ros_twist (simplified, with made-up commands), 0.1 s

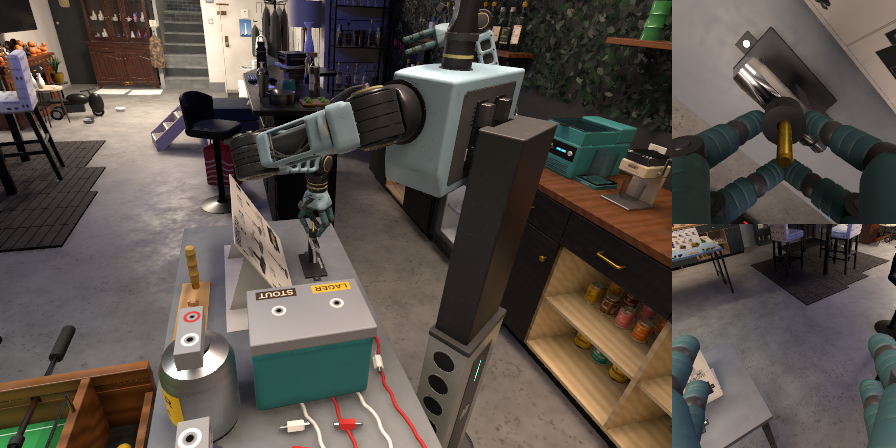R 434 -399 638, 83 44 -35, 45 -89 -7, 112, tips 19 -66 131, 19 66 131, -19 66 131, -19 -66 131. L 393 59 133, 0 0 -100, 97 23 0, 21, tips 19 19 130, 19 -19 131, -19 -5 126, -19 6 126. Base. Camera -353 790 735, 59 -65 -49, -72 -69 4

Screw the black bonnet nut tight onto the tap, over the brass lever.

right_twist: {linear: {x: 0.000, y: 0.000, z: 0.000}, angular: {x: 0.00, y: 0.00, z: 0.00}}
right_gripper: {position: 0.112}
right_thumb: {thumb_x: 0.000, thumb_y: 0.000, thumb_z: 0.000}
right_index: {index_x: 0.000, index_y: 0.000, index_z: 0.000}
right_middle: {middle_x: 0.000, middle_y: 0.000, middle_z: 0.000}
right_ring: {ring_x: 0.000, ring_y: 0.000, ring_z: 0.000}
left_twist: {linear: {x: -0.022, y: 0.004, z: 0.000}, angular: {x: -0.01, y: 0.00, z: -0.99}}
left_gripper: {position: 0.007}
left_thumb: {thumb_x: 0.000, thumb_y: 0.000, thumb_z: 0.000}
left_index: {index_x: 0.000, index_y: 0.000, index_z: 0.000}
left_middle: {middle_x: 0.000, middle_y: 0.000, middle_z: 0.000}
left_ring: {ring_x: 0.000, ring_y: 0.000, ring_z: 0.000}
cmd_vel: {linear: {x: 0.000, y: 0.000}, angular: {z: 0.00}}
